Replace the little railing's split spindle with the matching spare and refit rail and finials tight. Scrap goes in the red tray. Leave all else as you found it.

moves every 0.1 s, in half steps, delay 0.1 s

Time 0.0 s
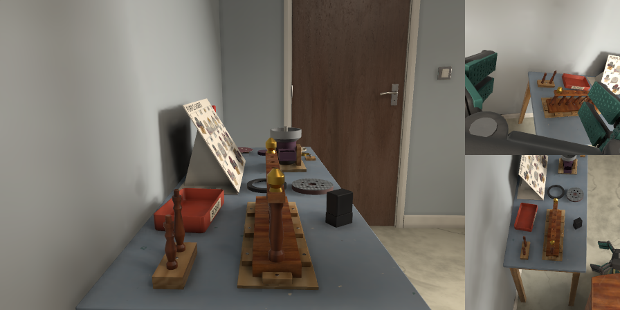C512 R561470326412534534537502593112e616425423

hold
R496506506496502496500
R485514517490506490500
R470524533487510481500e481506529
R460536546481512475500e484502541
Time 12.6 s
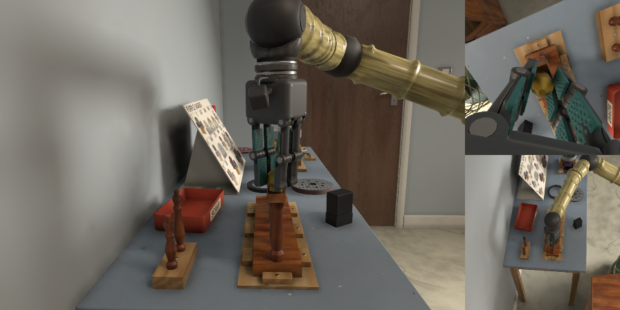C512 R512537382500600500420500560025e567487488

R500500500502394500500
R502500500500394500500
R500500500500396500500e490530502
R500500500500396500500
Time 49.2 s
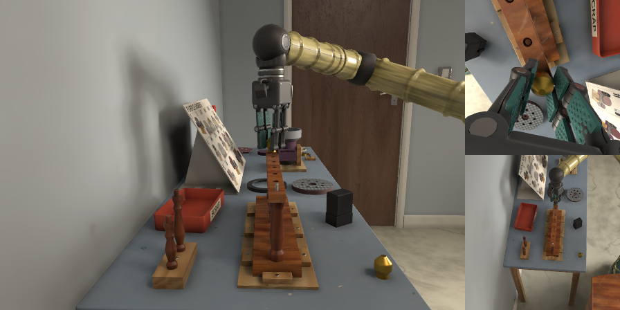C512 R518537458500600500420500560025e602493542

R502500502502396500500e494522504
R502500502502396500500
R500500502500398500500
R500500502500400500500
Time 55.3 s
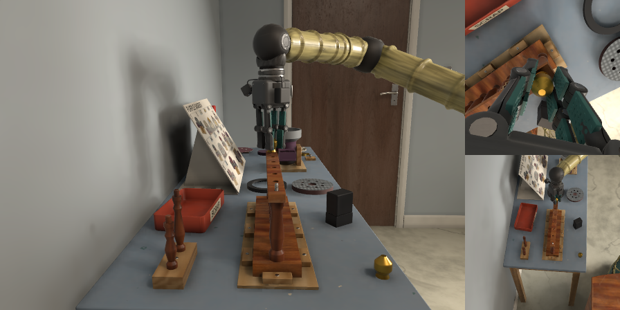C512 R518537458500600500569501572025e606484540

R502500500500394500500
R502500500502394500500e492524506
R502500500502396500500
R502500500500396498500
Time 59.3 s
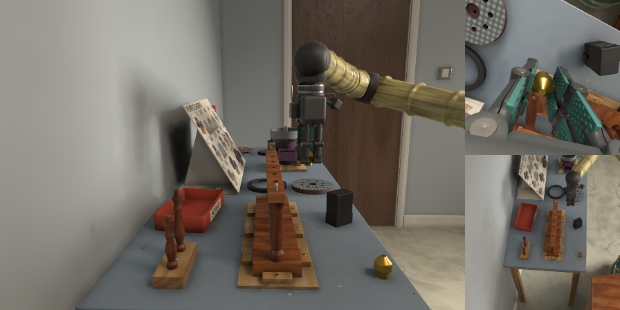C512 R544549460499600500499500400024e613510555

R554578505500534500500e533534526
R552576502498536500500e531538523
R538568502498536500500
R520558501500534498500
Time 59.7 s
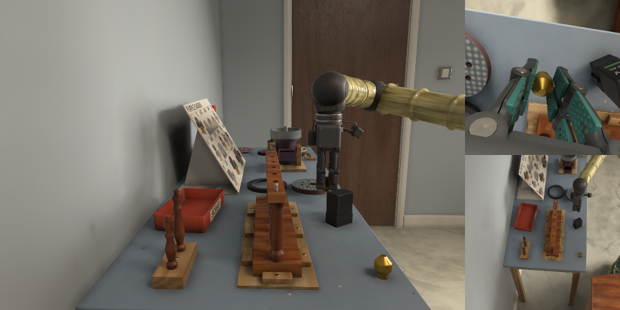C512 R555566461500600500473500404024e620517560

R510542498500528498500
R502526500500522500500
R500514500500512500500
R500506500500504500521
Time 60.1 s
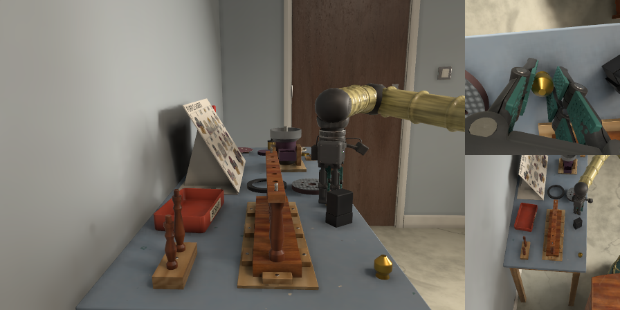C512 R557575461500600500454500411024e621520562

hold
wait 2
R500498498
hold
hold
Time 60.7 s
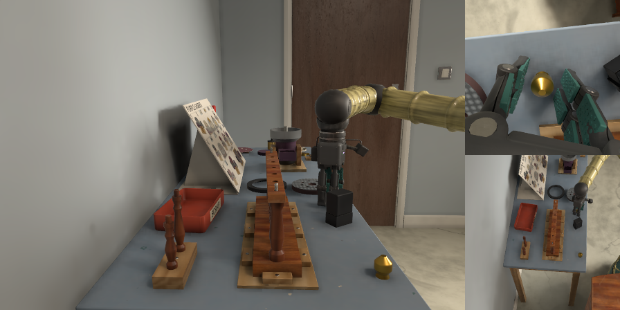C512 R557575461500600500454500411046e621520562

R500486498496508498500
R500474498492516496500
R500464498486522493500
R500458498484526491500
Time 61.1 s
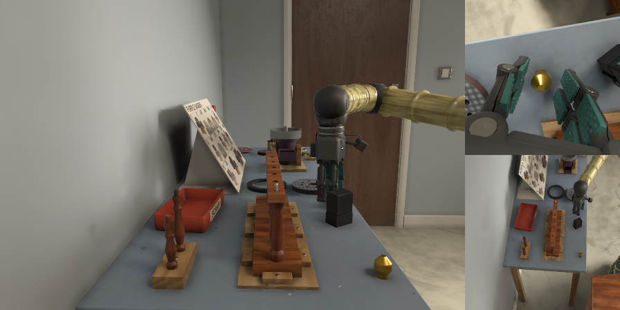C512 R557572461502600496447498415046e622519562

R502448498484528491500
R498438496482530491514e518494507
R490432490482530491500e508492502
R481436481482528489500e494488496
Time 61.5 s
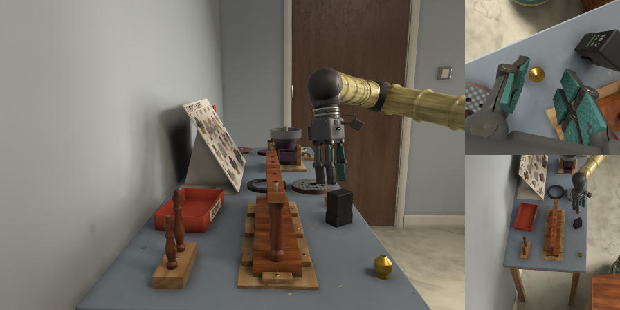C512 R556559460506598482429491430050e626518564

R465440468482528489500e479482487
R454446460484528491500e465486480
R450448456484528491500
R448450455482530491500
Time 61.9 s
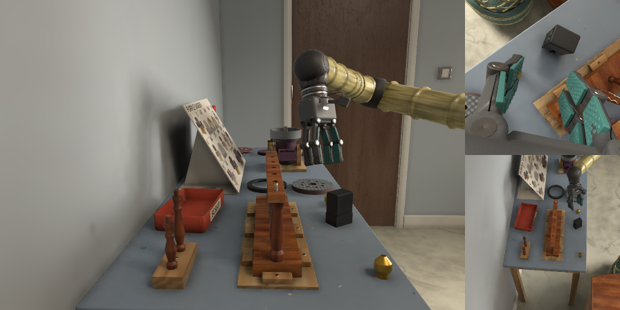C512 R548546453508594468415490448060e622514561

R448452455482530491500
R446456453482528491500
R444462451482528493500
R442468449484530493500
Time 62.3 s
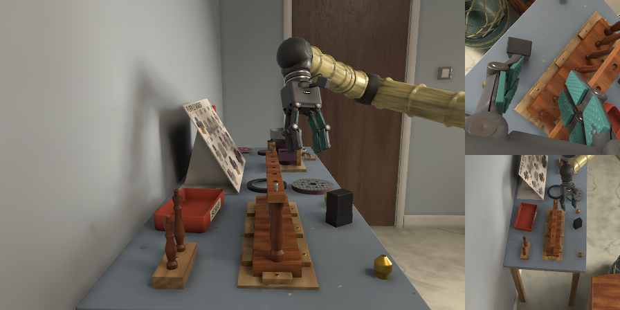C512 R536536444506589455405491469060e614511556

R440474449484530491500
R438480447482528491500
R444488451482528493500
R450494458482530493500
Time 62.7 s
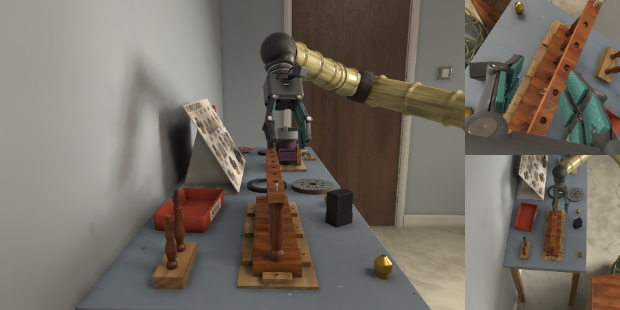C512 R522531431500582442400496494060e604508548

R463498468484526495500
R475500479488518495500
R488500489494510498500
hold
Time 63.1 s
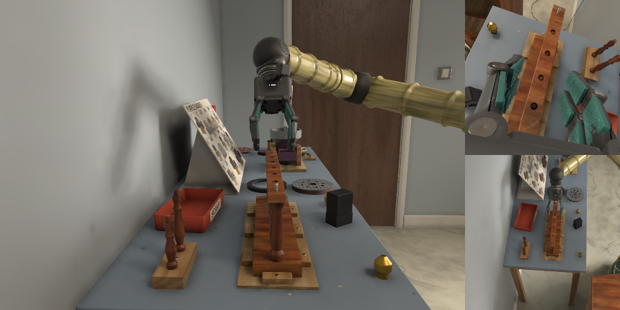C512 R516530426495576436400501508060e602509547

hold
hold
R501514488500500500486
R499528478
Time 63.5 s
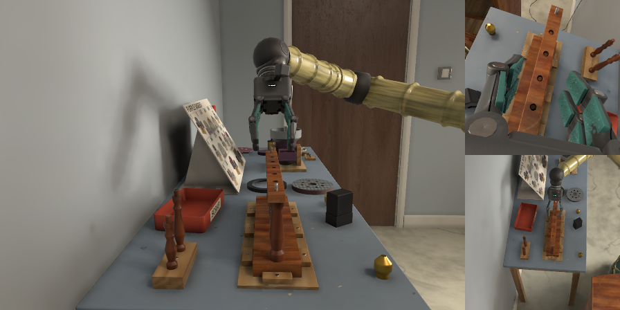C512 R516531425494576436400500509058e601509547

R497534474
R497532476
R499526478
R499520482
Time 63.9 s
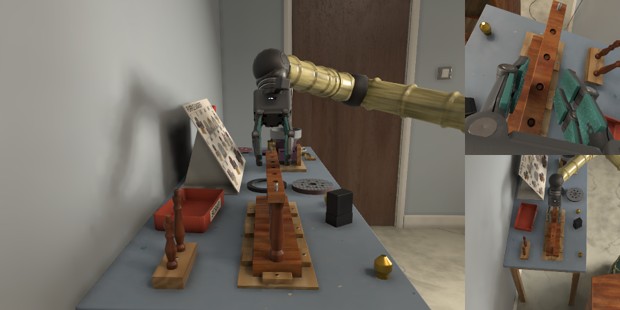C512 R515538420495576436400501509046e598511545

R499512488
R500504494
hold
R502500498500500502466
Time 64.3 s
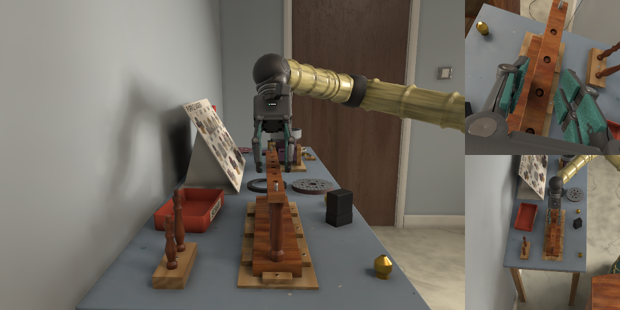C512 R515540419495576436400500509046e598512544

hold
hold
hold
hold
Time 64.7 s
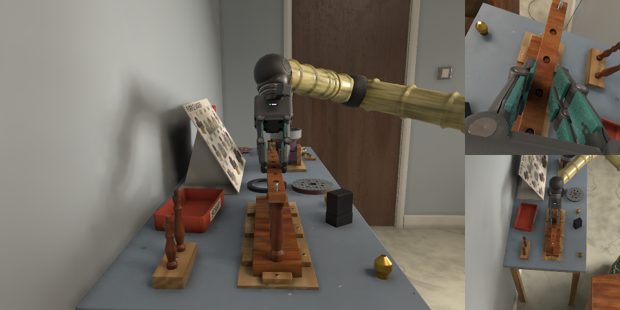C512 R515540419494576436400499509027e598512544

hold
R500492500
R500482500
R500474498
R500472498
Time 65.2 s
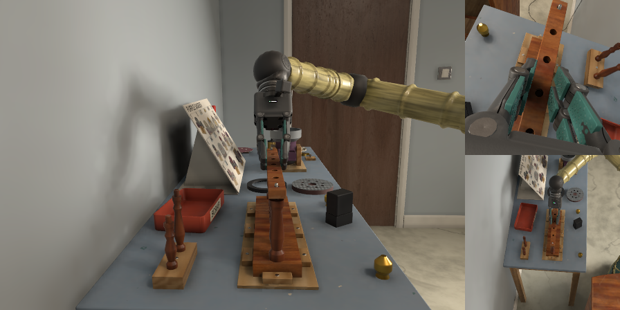C512 R515538419494576436400500509027e598511544

R500470498
R500472500
R500482500
hold
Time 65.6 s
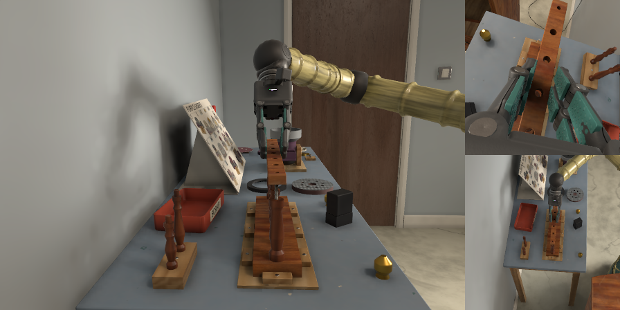C512 R515532419494576436400499509027e598508543

hold
hold
R515502487e496506498
R529506473500498500500
R542524462500494500500
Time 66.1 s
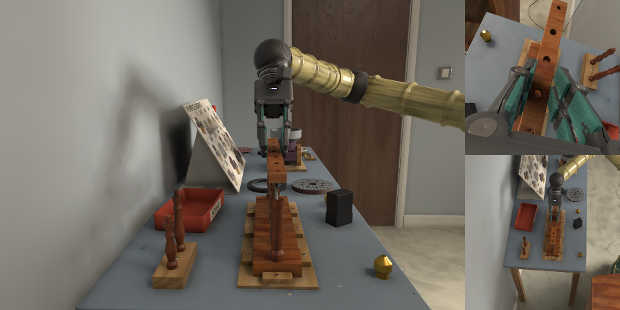C512 R517532417494576436400500509027e597509543

R550546454500492498500
R552566454500492498500
R550574456500492500500
R550578458500492500500
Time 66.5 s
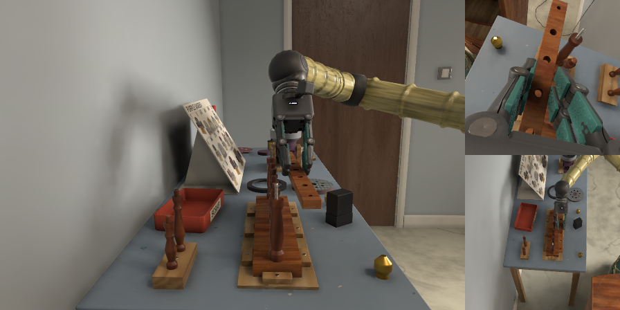C512 R528543407498576436400500503027e596512543

R550578458500492500500
R548576458500492500500
R546574460500492500500
R533568470500494500500
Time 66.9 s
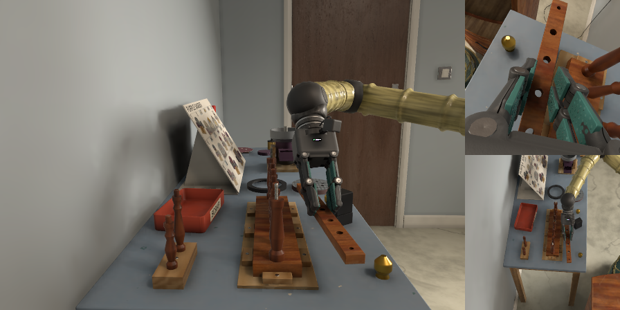C512 R538561398502576436400500497027e593518541

R521560483500496500500
R510544494
R504528498
R500514500
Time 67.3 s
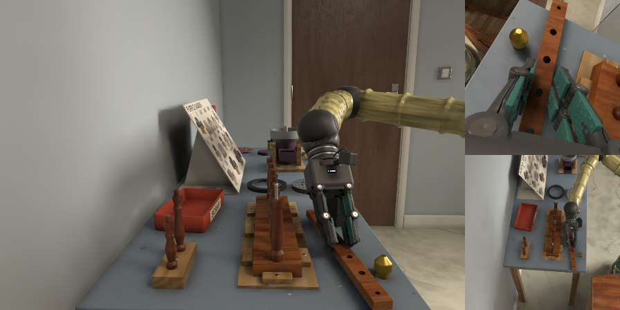C512 R542572395503576435400500495027e591522540

R498506500500500500519
hold
hold
hold
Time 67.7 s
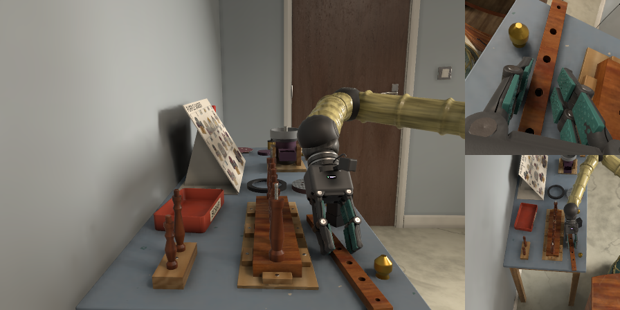C512 R542574395503576435400500495046e591522540

hold
hold
R500484500
R500468502500504500500
R498464510500516500500
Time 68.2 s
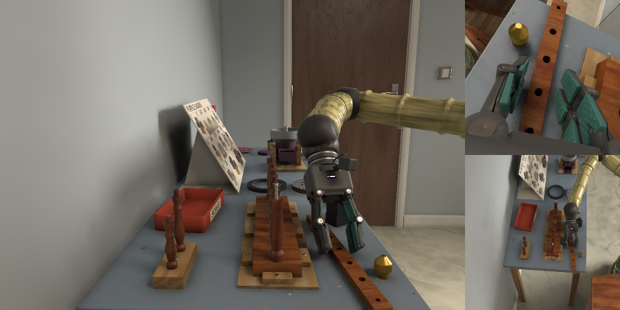C512 R542573395503576435400500495046e591522540

R493470518500528500500e525478519
R491472524500534500500e531474523
R493474524500536500514
R491472524500536500500
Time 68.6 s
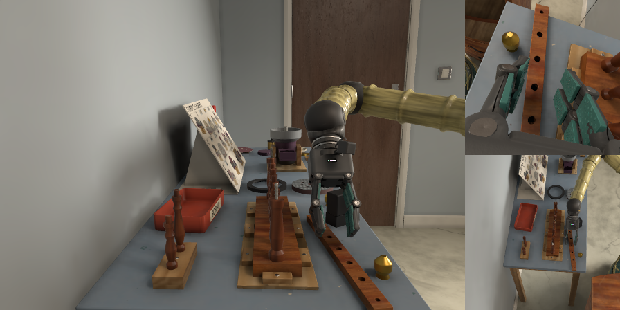C512 R541566399491576436401500513046e596516544

R491472524500536500500
R491474526500536500500
R491474526500536500500
R491474524500534500500
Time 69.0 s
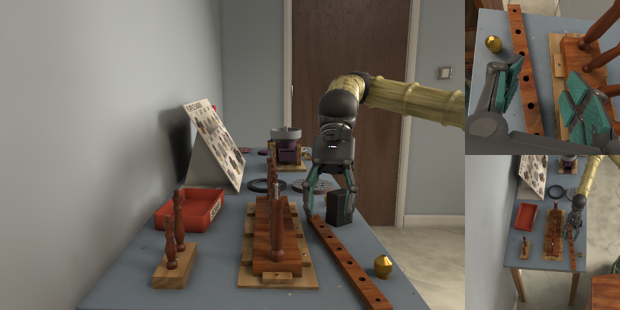C512 R538559405472576441410500543060e604507548

R491476526500534500500
R491476528502536500500
R491474526502536500500
R491474524500536500500
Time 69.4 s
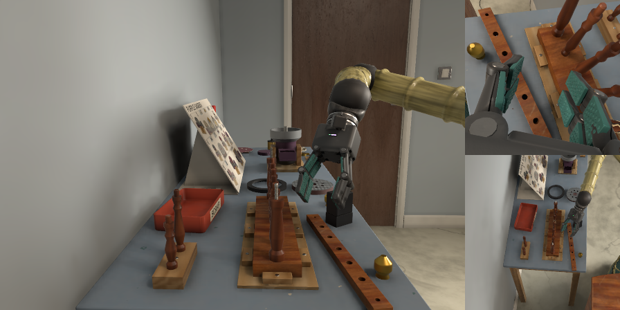C512 R536555410459576450422500563060e607502549

R491476526500536500500
R491476526500536498500
R491474526502536498500e500480494
R491476526502536500500
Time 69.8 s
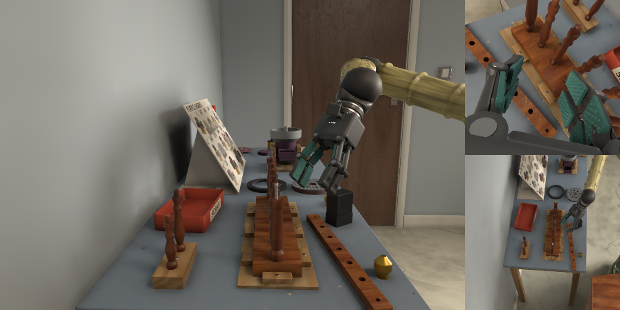C512 R534548417446576464445501584060e609496548

R491476526500536500500
R493474526500536500500
R493476526502536500500
R491476526502536500500
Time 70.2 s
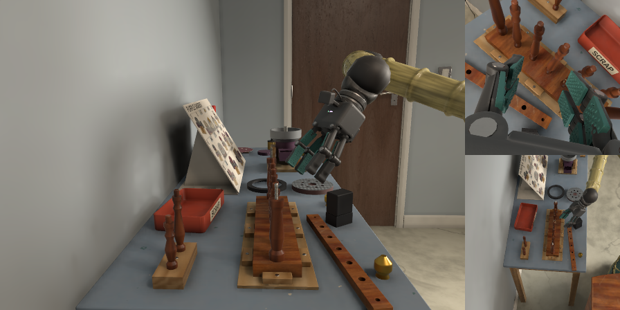C512 R532544422440577478467501594060e609492547

R491476526502536500500
R491474526502536500500
R493476524500534500500
R493480520500528500500
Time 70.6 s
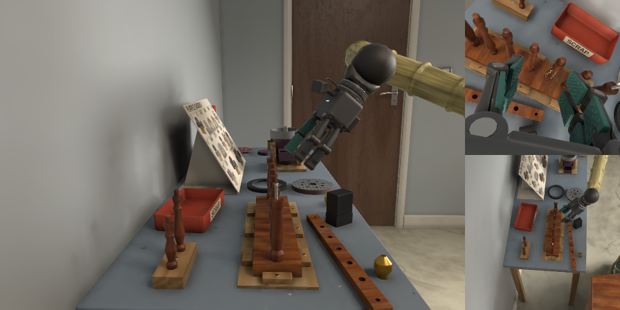C512 R531538428436577496493500600060e608485543

R495486514502520500500
R498492506502510500500
hold
hold
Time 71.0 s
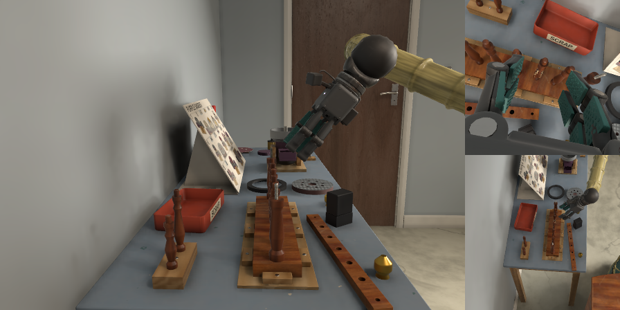C512 R530535431436577506509500600060e608482540

R500500500
R498502500500500500473
R490512500e492514502
R480524501
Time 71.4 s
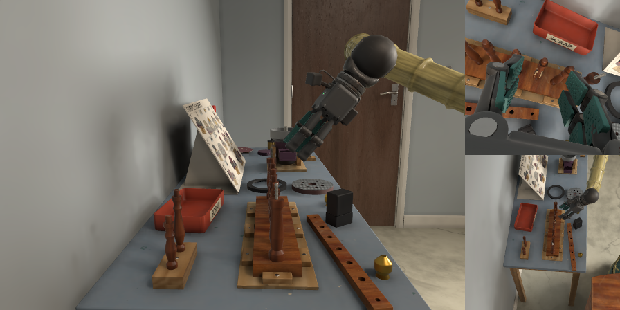C512 R529535431436577506509500600057e607482540

R472532503
R472536503
R474532501
R476530501
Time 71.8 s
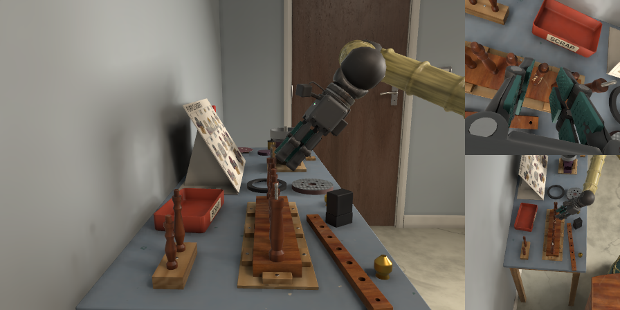C512 R523543432436577506509500600033e603486539

R476526501
R480524501
R482524501
R484520501
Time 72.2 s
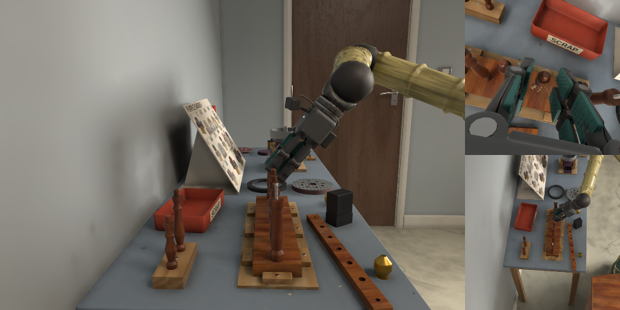C512 R518549432436577506509500600033e601489538

R490510500
R496502498
R500500498
R500500500500500500475
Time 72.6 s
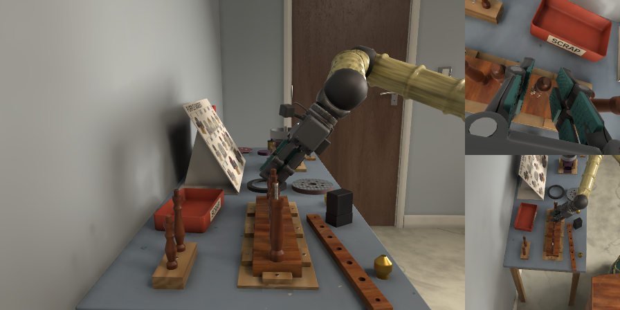C512 R516551432436577506509500600033e600490538

hold
hold
hold
hold
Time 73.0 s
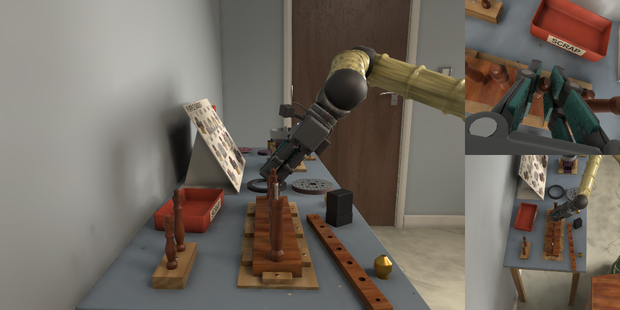C512 R516551432436577506509500600015e600490538

hold
R500484500502498498500
R496468500504496496500
R488464501508488490500
R478470505513480483500
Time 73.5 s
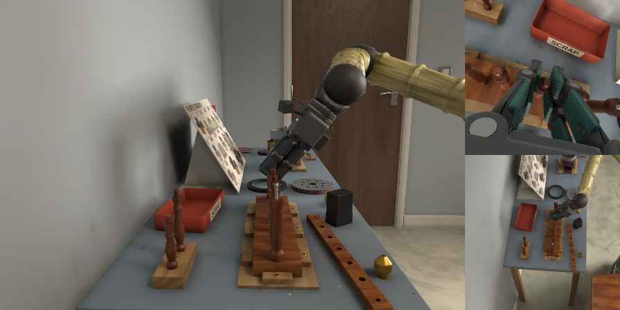C512 R516548433437578506507499600015e601488538

R472474507515478479500e493488488
R472474507515478479500
R472480507515476481500
R470486507517476481500
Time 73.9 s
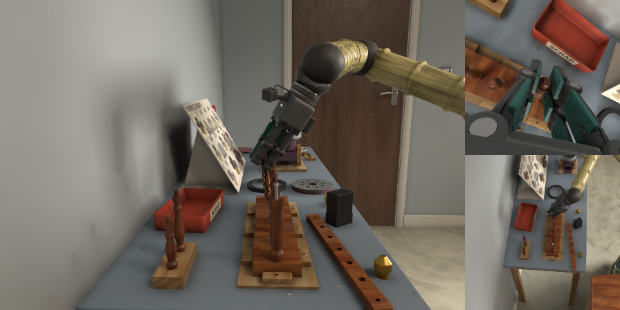C512 R510542434448586505490489599015e599485535

R468494508517478479500
R466500508517476479500
R463504510517476481500
R463506510517476481500
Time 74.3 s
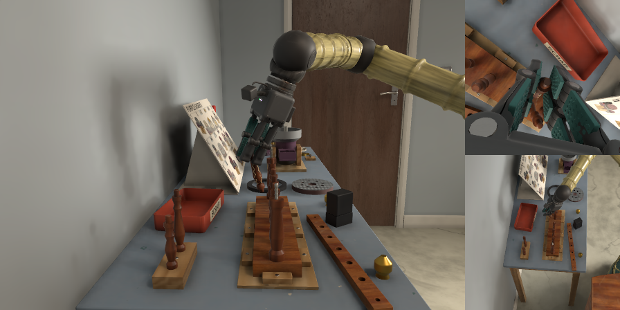C512 R502540436463593508467479592015e593483527

R463510510517478479500
R464510508517478479500
R464508508517476481500
R463506510517476481500
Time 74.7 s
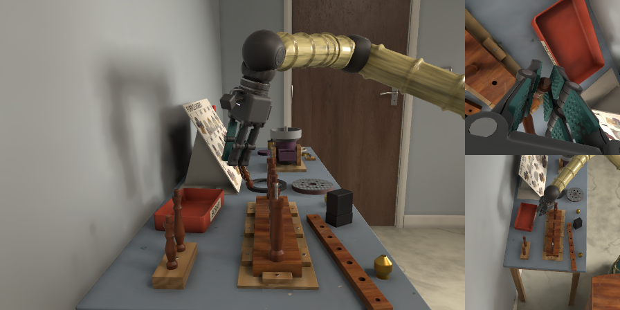C512 R494542438477596514448476582015e586483519

R463508510515476479500
R464510508515478479500
R463510510517478481500e462512452
R464510508517476481500
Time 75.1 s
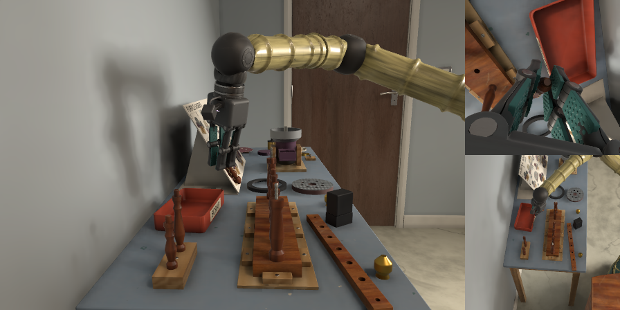C512 R486544441490597522430477568015e578485509

R466514508517476479500
R466514508517476481500
R468514508517476481500
R470516509517476481500
